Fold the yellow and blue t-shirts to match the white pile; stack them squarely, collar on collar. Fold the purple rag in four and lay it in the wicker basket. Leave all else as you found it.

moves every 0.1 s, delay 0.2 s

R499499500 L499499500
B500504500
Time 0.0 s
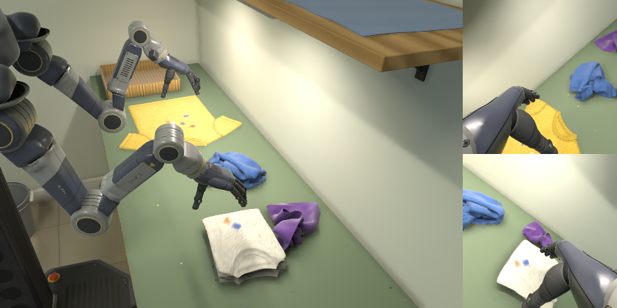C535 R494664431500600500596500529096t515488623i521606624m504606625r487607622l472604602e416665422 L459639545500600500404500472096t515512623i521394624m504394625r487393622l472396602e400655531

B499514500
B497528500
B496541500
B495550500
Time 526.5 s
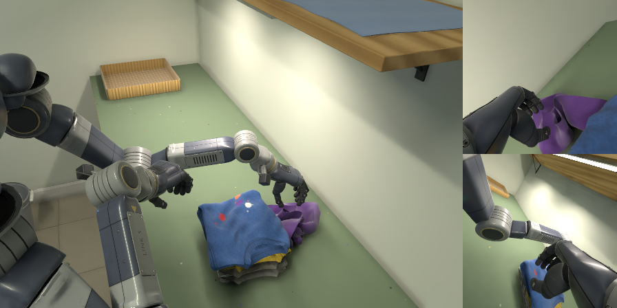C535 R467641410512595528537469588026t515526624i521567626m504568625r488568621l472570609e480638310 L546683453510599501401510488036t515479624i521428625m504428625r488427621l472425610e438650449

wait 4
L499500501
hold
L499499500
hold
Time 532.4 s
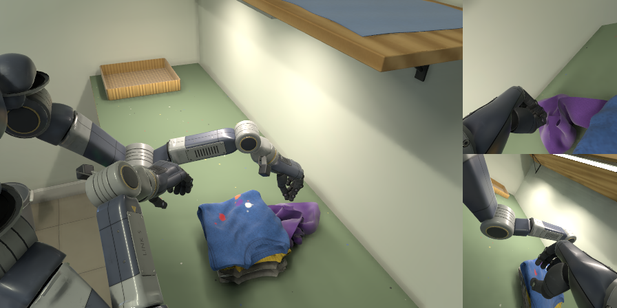C535 R467641410512595528537469588026t515526624i521567626m504568625r488568621l472570609e480638310 L545677454507600501401507490000t514457625i521448626m504450626r488449622l472447610e440648451

Lt501496498i500504498
hold
Lt501493498i499505498m500502499
Lt502490497i499506498
Lt502489497
Lt502492497i499506498
Lt501494498i499505498
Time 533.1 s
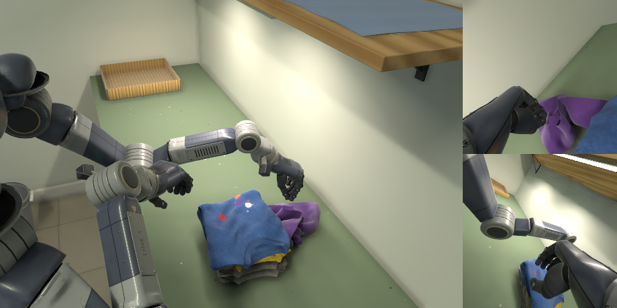C535 R467641410512595528537469588026t515526624i521567626m504568625r488568621l472570609e480638310 L545677454507600501401507490000t514456624i522448626m504450625r488449622l472447610e440648451

hold
hold
Lt502493498
Lt502492497i499506498
hold
hold
Li500506498
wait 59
L500499500500501502500t501495498i499503498m500500499r500498500l500498500
L500499499499500505500t501506500i500492501m500491500r500491500l498491501
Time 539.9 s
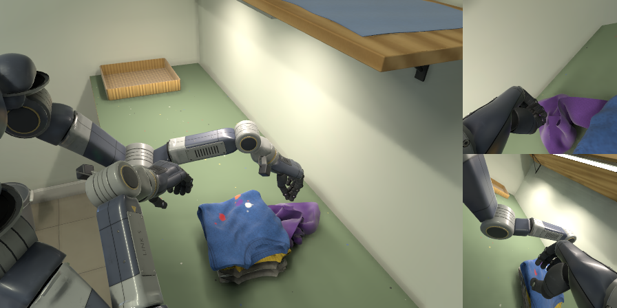C535 R467641410512595528537469588026t515526624i521567626m504568625r488568621l472570609e480638310 L545677454507600501401507490000t514456624i522448626m504450625r488449622l472447610e440648451

L502500499499500508500t501518501i500484500m500483501r500483501l499484500
L502501499499500510500t501522501i501481500m500478502r500481500l501486500
L502500499499500510500i500486499m500486500l501490499
L501501498499500510500l501492499
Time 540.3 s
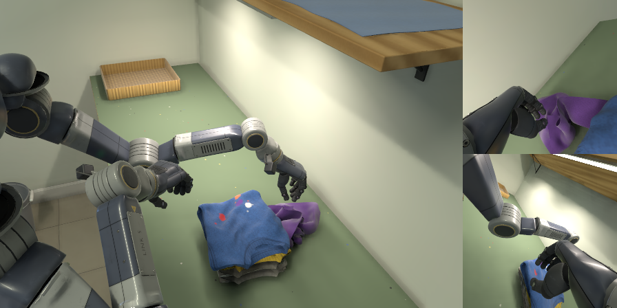C535 R467641410512595528537469588026t515526624i521567626m504568625r488568621l472570609e480638310 L546678453496600500401496491021t515471625i522435626m504434626r488434622l471433610e446642450

L501503499499500510500
L501504499499500509500
L501506499499500509500
L500507498500500508500
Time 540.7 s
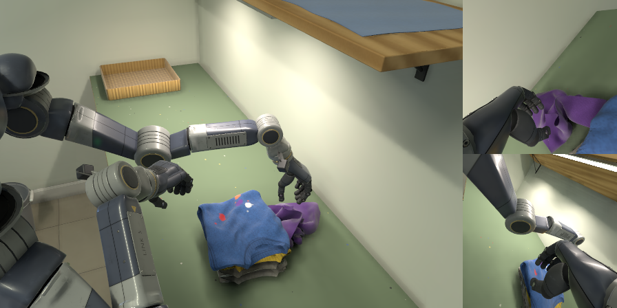C535 R467641410512595528537469588026t515526624i521567626m504568625r488568621l472570609e480638310 L546679453480598498402480491036t515479625i521428625m504428625r488428622l472425609e453631449

L498507499500500505500
L497507499
L498506500500500501500
L497505500
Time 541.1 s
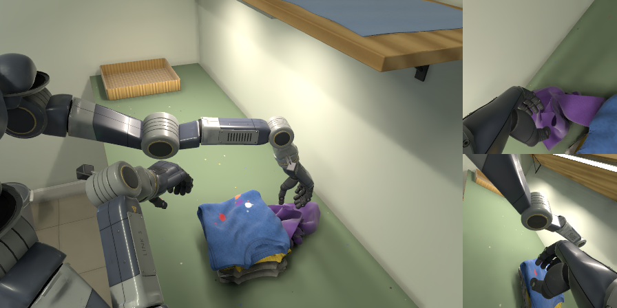C535 R467641410512595528537469588026t515526624i521567626m504568625r488568621l472570609e480638310 L546683452472596497404472491036t515479625i521428625m504428625r488428622l472425609e458622446

hold
hold
hold
hold
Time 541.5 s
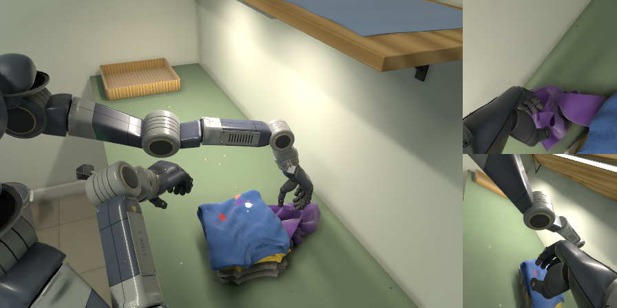C535 R467641410512595528537469588026t515526624i521567626m504568625r488568621l472570609e480638310 L546684452471596497405471491036t515479625i521428625m504428625r488428622l472425609e458621445

hold
hold
L497499499
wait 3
L496499499t500494500i500504500m500504500r500505500l500505500
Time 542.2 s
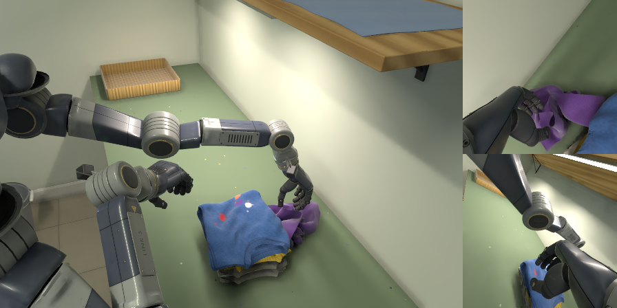C535 R467641410512595528537469588026t515526624i521567626m504568625r488568621l472570609e480638310 L546684452471596497405471491036t515479625i521428625m504428625r488428622l472425609e458622445

L495499499t500493500i500505500m500505500
L494499499t500493500m500505500r500505500l500506500
L495498499t500494500i500505500m500505500r500505500l500505500
L495499499t500495500i500505500m500505500r500505500l500505500
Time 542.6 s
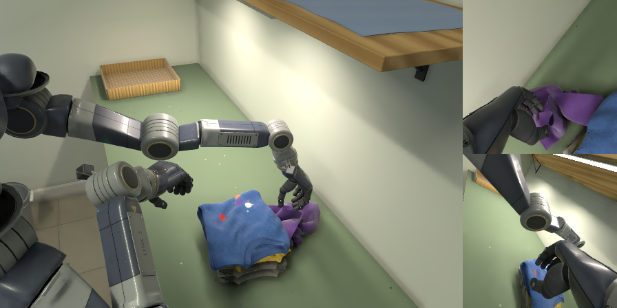C535 R467641410512595528537469588026t515526624i521567626m504568625r488568621l472570609e480638310 L545684452471596498405471491027t515474625i521431625m504432625r488432622l472429609e457625446

L496498499t500495500i500505500m500505500r500505500l500505500
Lt500495500i500505500m500505500r500506500l500505500
Lt500495500i500505500m500505500r500505500l500505500
Lt499495500i500505500m500505500r500506500l500505500
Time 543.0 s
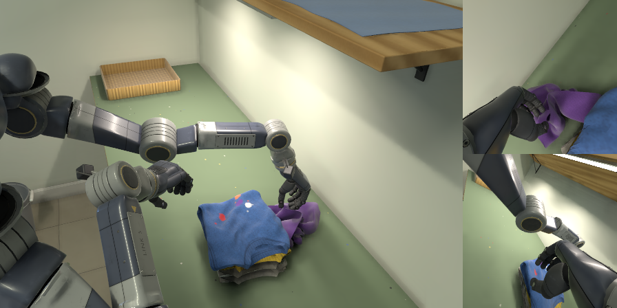C535 R467641410512595528537469588026t515526624i521567626m504568625r488568621l472570609e480638310 L544684451471596497405471491015t515467625i521437625m504438625r488438622l472436609e456627447

Lt499495500i500505500m500506500r500506500l500505500
Lt500494500i500505500m500506500r500506500l501505500
Lt500494500i500505500m500506500r500506500l501505500
Lt500493500i500506500m500506500r500506500l500505500
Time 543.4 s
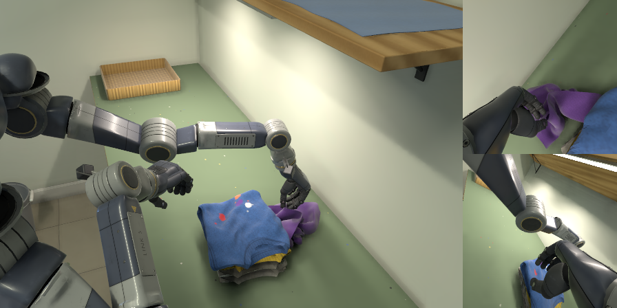C535 R467641410512595528537469588026t515526624i521567626m504568625r488568621l472570609e480638310 L544684451471596497405471491003t515461625i521443626m504444626r488445622l472442609e456627446

Li500506499m500506499r500505500l500505500
Lt500495499i499507498m500505499l500505500
Lt501492498i499504499m500502499
Lt501487496i499506498m501502499
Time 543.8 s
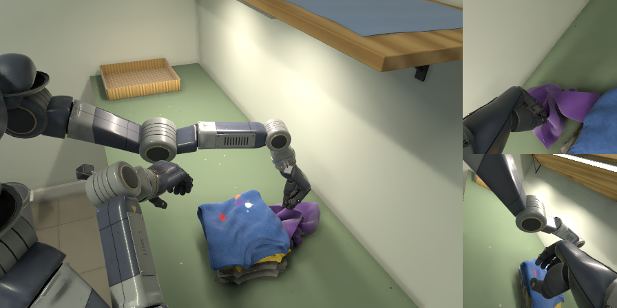C535 R467641410512595528537469588026t515526624i521567626m504568625r488568621l472570609e480638310 L544684451471596497405471491000t515458626i522448626m504451626r487452622l472448609e456627446

Lt502484495i499508497m501503498
hold
hold
hold
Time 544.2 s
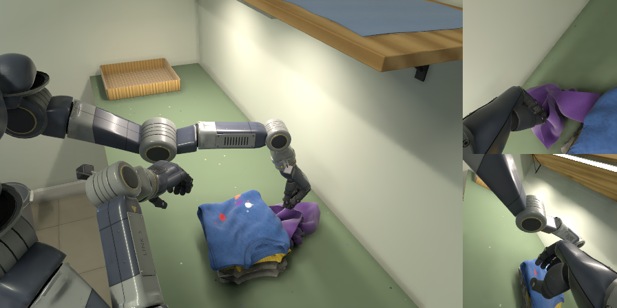C535 R467641410512595528537469588026t515526624i521567626m504568625r488568621l472570609e480638310 L544684451471596497405471491000t515455625i522447626m504451626r487453622l472451609e456627446

L497497500500501499500
L497494501500502497500
L497490502500503495500
L497488501500504494500
L497487501500504493500t501486495
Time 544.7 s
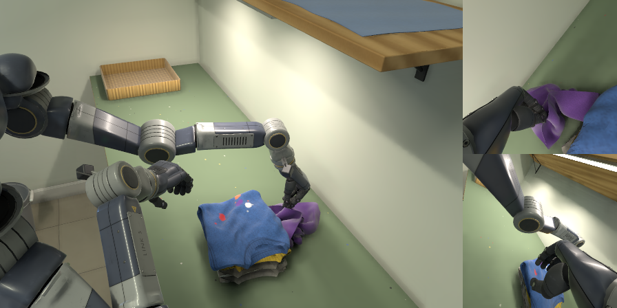C535 R467641410512595528537469588026t515526624i521567626m504568625r488568621l472570609e480638310 L544682452474597498404474493000t515455625i522447626m504451626r487453622l472451609e453631448

L496487501500504493500
L497490502500504495500t500500499i499503499m500499500r500496500l500498500
L498493501500503497500t500502500l500496500
L498496500500501498500
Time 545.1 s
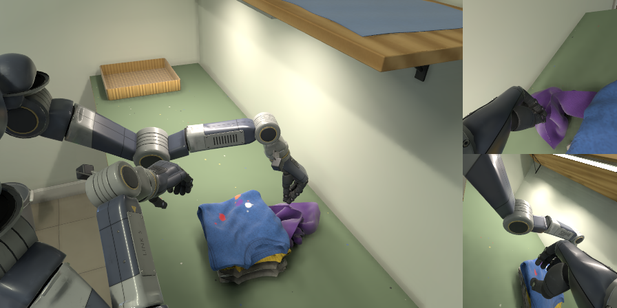C535 R467641410512595528537469588026t515526624i521567626m504568625r488568621l472570609e480638310 L543677453484599500401484499000t515455625i522447626m504451626r487453622l472451609e449637450

Lt501497498i500504498m500500499l500498500
hold
Lt501494498i500504499m500501500
L499499500t501488496i499507498m500502499
